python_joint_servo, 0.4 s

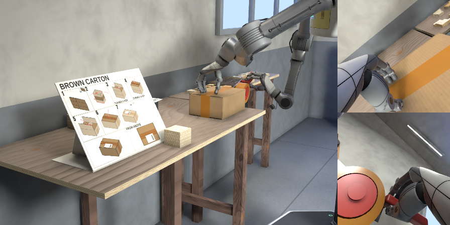R joints -12 54 -63 57 -88 -115 157, 279 -588 106, 83 -56 0, 15 22 96, 16, tips 15 30 135, 25 62 134, 6 63 134, -11 64 130. L joints 63 4 -93 86 22 -62 80, 523 -237 120, 1 -1 -100, -82 57 -1, 46, tips 14 -20 134, 25 -82 135, 7 -82 135, -12 -83 131. Torso joints 844. Base. Camera 735 1703 485, -1 -97 -24, -100 1 0
right.servo_j([-0.218, 0.946, -1.096, 0.996, -1.539, -2.013, 2.747])
right.gripper.move(0.016)
right.move_thumb(0.015, 0.030, 0.135)
right.move_index(0.025, 0.062, 0.134)
right.move_middle(0.006, 0.063, 0.134)
right.move_ring(-0.011, 0.064, 0.130)
left.servo_j([1.094, 0.077, -1.616, 1.500, 0.381, -1.090, 1.388])
left.gripper.move(0.046)
left.move_thumb(0.014, -0.020, 0.134)
left.move_index(0.025, -0.082, 0.135)
left.move_middle(0.007, -0.082, 0.135)
left.move_ring(-0.012, -0.083, 0.131)
torso.move(0.844)
base.move(0.000, 0.000, 0.000)

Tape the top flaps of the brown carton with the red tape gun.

right.servo_j([-0.211, 0.921, -1.088, 0.971, -1.525, -2.011, 2.792])
right.gripper.move(0.002)
right.move_thumb(0.011, 0.062, 0.123)
right.move_index(0.024, 0.053, 0.130)
right.move_middle(0.006, 0.055, 0.130)
right.move_ring(-0.011, 0.059, 0.128)
left.servo_j([1.083, 0.076, -1.622, 1.492, 0.362, -1.081, 1.394])
left.gripper.move(0.049)
left.move_thumb(0.014, -0.017, 0.134)
left.move_index(0.025, -0.082, 0.136)
